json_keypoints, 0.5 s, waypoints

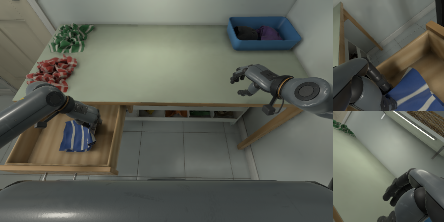R 469 -261 939, 32 14 -94, 86 36 35, 29, tips 17 24 123, 26 70 125, 6 70 125, -15 69 121. L 378 318 781, -2 20 -98, -3 98 20, 0, tips 16 -36 124, 24 -52 125, 6 -52 125, -13 -48 121. Base. Head 0 60. Camera 117 0 1370, 50 0 -87, 0 -100 0
{"right": {"points": [430.1, -277.2, 1050.8, 447.8, -269.6, 929.8, 490.4, -251.7, 947.2], "thumb": [17.0, 23.9, 123.5], "index": [25.6, 69.7, 124.9], "middle": [5.6, 69.8, 124.6], "ring": [-14.6, 69.4, 121.0]}, "left": {"points": [380.2, 294.2, 898.1, 377.9, 328.1, 782.6, 378.6, 308.3, 778.5], "thumb": [16.3, -35.6, 123.8], "index": [23.9, -52.2, 125.5], "middle": [5.6, -52.5, 124.8], "ring": [-12.6, -47.9, 121.4]}, "base": [0.0, 0.0, 0.000], "head": [0.002, 1.051]}

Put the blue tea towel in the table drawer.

{"right": {"points": [430.2, -277.3, 1050.7, 447.7, -269.7, 929.7, 490.6, -251.7, 947.2], "thumb": [16.8, 23.4, 123.4], "index": [25.3, 69.7, 124.9], "middle": [5.6, 70.2, 124.6], "ring": [-14.3, 69.5, 121.0]}, "left": {"points": [378.5, 289.9, 874.0, 377.2, 316.5, 756.6, 377.9, 296.8, 753.8], "thumb": [20.4, -65.8, 110.3], "index": [21.9, -32.0, 116.4], "middle": [5.6, -43.6, 120.2], "ring": [-12.6, -47.7, 120.9]}, "base": [-0.2, 0.0, 0.000]}
